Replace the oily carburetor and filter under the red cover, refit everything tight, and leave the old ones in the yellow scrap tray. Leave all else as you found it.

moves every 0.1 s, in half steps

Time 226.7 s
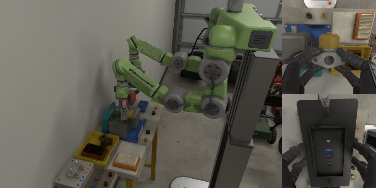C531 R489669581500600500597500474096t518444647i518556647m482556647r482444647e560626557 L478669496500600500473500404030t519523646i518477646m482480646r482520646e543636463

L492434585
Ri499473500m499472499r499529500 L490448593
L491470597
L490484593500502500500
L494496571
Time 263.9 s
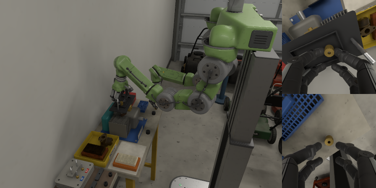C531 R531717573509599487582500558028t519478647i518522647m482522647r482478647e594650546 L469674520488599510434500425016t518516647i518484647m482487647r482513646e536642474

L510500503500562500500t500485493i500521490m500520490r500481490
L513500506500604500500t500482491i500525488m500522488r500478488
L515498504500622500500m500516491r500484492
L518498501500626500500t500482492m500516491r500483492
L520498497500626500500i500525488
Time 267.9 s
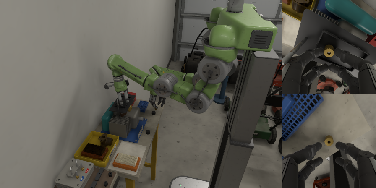C531 R531717573509599487582500558028t519478647i518522647m482522647r482478647e594650546 L477674518516599503481500598020t519518646i518482646m482492643r482508643e531623475

L500494500500482500500m500499500r500501500
L498486506500436500500i500501500m500493501r500506501
L495484509499394502500i500501500m500492502r500508502
L493490510499378502500i500500501m500492502r500508502
L491494508502376501500t499501500i500499500m500494502r500506502
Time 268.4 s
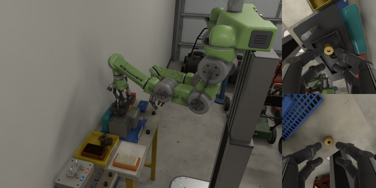C531 R531717573509599487582500558028t519478647i518522647m482522647r482478647e594650546 L475672520510599511427500569021t519518646i518482647m482485645r482515645e532629474

L488498505502374501500
L485500502500374500500
L485500500500374500500
L487502496500374500500t500497500i500504500m500503500r500497500
Re498498501 L488510492500376500500m500504500r500496500e510526503
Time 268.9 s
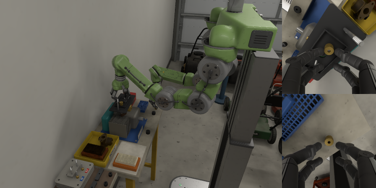C531 R531717573509599487582500558028t519478647i518522647m482522647r482478647e594650546 L471672521494599514407500464021t518519646i518481646m482482646r482518646e534640474

L492512491500394500500t500496500i500504500
L498508493502440501500t500496500i500505500m500504500r500496500
L502502499502498501500t500501500i500499500m500504500r500496500
Re498506501 L508502502500562500500t500498499i500504498m500502499r500498499
L513502504498604499500t500491496i500514494m500511495r500489495
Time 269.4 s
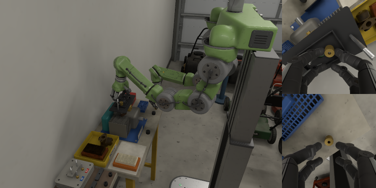C531 R531717573509599487582500558028t519478647i518522647m482522647r482478647e594650546 L470674521490599512421500438017t518517646i518484646m482488646r482512646e535642474

L515500504500622500500t500484493i500523489m500519490r500481490
L516498501500624500500t500483492i500525488m500521489r500479489
L518496497500626500500t500483493i500525488m500516492r500484492
L516496494500626500500
L515496492500626500500
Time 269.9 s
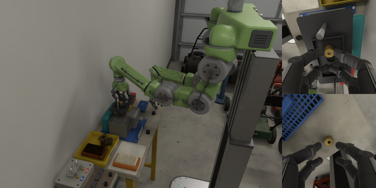C531 R531717573509599487582500558028t519478647i518522647m482522647r482478647e594650546 L474674521507599514409500542013t518514646i518486646m482495643r482505643e533634473

L513498489500626500500
L510498486500626500500
L508498486500608500500t500490496i500516494m500509496r500491496
L505496491500562500500t500498499i500503499m500502499r500498499
L502494499500502500500t500501500i500499500m500499500r500501500
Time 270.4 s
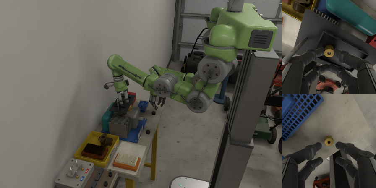C531 R531717573509599487582500558028t519478647i518522647m482522647r482478647e594650546 L476674518515599502480501598015t518515646i518484646m482494643r482506643e532623475

L498488506502438501500t500501500i500499500m500499500r500501500
L495484509502394501500t500502500i500499500m500498500r500502500
L493488510500376500500t500502500
L491494508500376500500i500500499
L490500505500376500500m500496501r500504501
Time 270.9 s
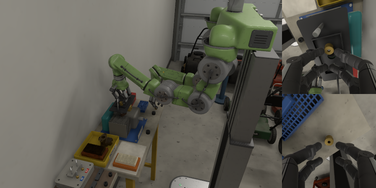C531 R531717573509599487582500558028t519478647i518522647m482522647r482478647e594650546 L474672521506599514409500541019t518518646i518483646m482491643r482508643e533632474

L487500502500374500500i500499500m500493502r500507502
L485498500500374500500t500501500m500492502r500508502
L487502496500376500500t500497501i500503501m500500503r500500503
L488510492500374500500m500501502r500499502
L490514491500394500500t500496500i500505500m500503501r500497501
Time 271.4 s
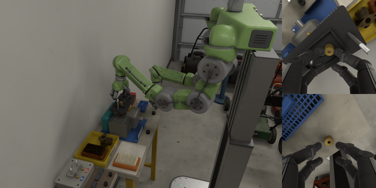C531 R531717573509599487582500558028t519478647i518522647m482522647r482478647e594650546 L470673520490599512423500436017t518517647i518483647m482487647r482513647e534642474

L495508495500440500500i500504499m500503499r500497499
L502504499500498500500t500490496i500514494m500512495r500488495
L510502503500562500500t500484493i500523489m500520490r500480490
L513500504500604500500t500481491i500525487m500521488r500479488
L516500502500622500500t500481491i500526487m500518490r500482490
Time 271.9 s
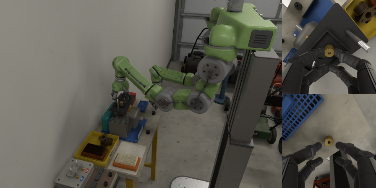C531 R531717573509599487582500558028t519478647i518522647m482522647r482478647e594650546 L471674521495599514406500466013t518514646i518486646m482495643r482505643e534642474

L518498501500626500500i500526488
L518498497502626501500
L517498492502624499500
L515500490500624500500
L514500487500626500500
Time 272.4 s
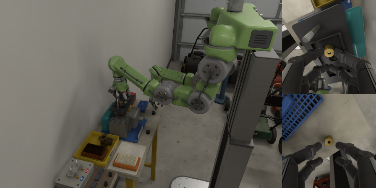C531 R531717573509599487582500558028t519478647i518522647m482522647r482478647e594650546 L475674520511599511428500570013t518514646i518486646m482495643r482505643e532633474

L511498484500626500500
L508498486500606500500t500489496i500516494m500511495r500489495
L505500491500562500500t500498499i500503499m500502499r500498499
L501496498500504500500t500501500i500499500m500499500r500501500
L498488506502438501500t500501500i500499500m500499500r500501500
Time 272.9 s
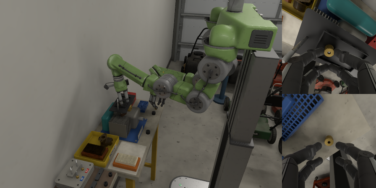C531 R531717573509599487582500558028t519478647i518522647m482522647r482478647e594650546 L476674518515599504472501596017t518516646i518483647m482493644r482507644e531624475

L495484511501394502500t500502500i500499500m500498500r500502500
L493488510500376500500t500503500i500498500m500498500r500502500
Re498498501 L491494508500374500500m500498500r500502500e506540493
L488498505500374500500t500500499i500499499m500497500r500503500
L487500502500376500500t500499500m500493501r500507501
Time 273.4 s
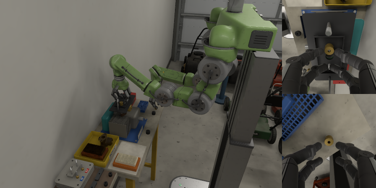C531 R531717573509599487582500558028t519478647i518522647m482522647r482478647e594650546 L473672521503599515402500519021t518518646i518482646m482490644r482510644e533635473

L485498500500376500500t500500501i500499500m500492502r500508502
L487502496500374500500t500497501i500504501m500499503r500501503
L488510492500374500500t500496500m500501502r500499502
L490514491500394500500t500494500i500505500m500503501r500497501
L495510495500438500500t500497499i500504499m500502499r500498499
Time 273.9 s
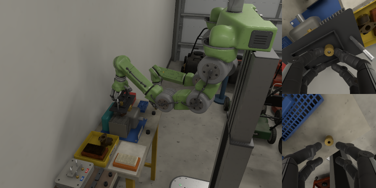C531 R531717573509599487582500558028t519478647i518522647m482522647r482478647e594650546 L469674520489599510432500427017t518516647i518483648m482487647r482513647e535643474

L502504499500498500500t500491496i500514494m500512495r500488495
L510502503500562500500t501484493i500523489m500520490r500480490
L515502504500606500500t501481491i500527486m500522488r500478488
L518500503500622500500i500526487m500517491r500483491
L519500499500626500500t500481491i500527487m500517491r500483491
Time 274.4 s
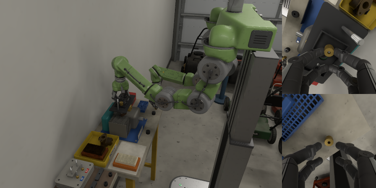C531 R531717573509599487582500558028t519478647i518522647m482522647r482478647e594650546 L471674522496599514403500476014t519515646i518485646m482495643r482505643e534641474

L520500495502626499500
L517498492501626498500
L516500488500628500500
L513500485500626500500
L511498484500626500500
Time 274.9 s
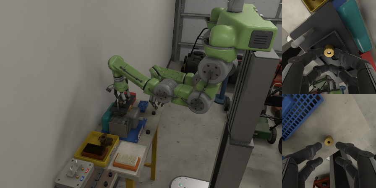C531 R531717573509599487582500558028t519478647i518522647m482522647r482478647e594650546 L476674520512599509437500577013t518514646i518485646m482495643r482505643e532630474

L508498486500606500500t500489495i500517493m500511495r500489495
L503498490500562500500t500498499i500503499m500502499r500498499
Lt500501500i500499500m500499500r500501500
Lt500501500i500499500m500499500r500501500
L502500499502500501500t500502500i500499500m500498500r500502500
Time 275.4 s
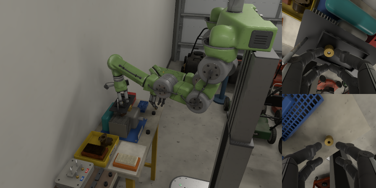C531 R531717573509599487582500558028t519478647i518522647m482522647r482478647e594650546 L476674518515599502481501598018t518517646i518483647m482493644r482507644e531624475

Lt500502500i500498500m500498500r500502500
Lt500502500m500498500r500502500
L500494500500482500500t500501500
L498488506500436500500m500495501r500505501
L495484509500394500500m500493502r500507502
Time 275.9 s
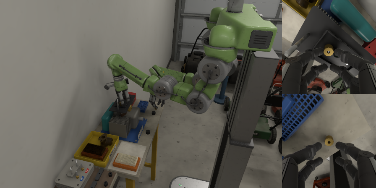C531 R531717573509599487582500558028t519478647i518522647m482522647r482478647e594650546 L476673519514599506463500593022t518519646i518481647m482490644r482510644e531626475

L493490509500376500500m500492502r500508502
L490494507500376500500m500494502r500506502
L488498505500376500500r500504501
L487500502500374500500t500501500m500498501
L487500501500374500500
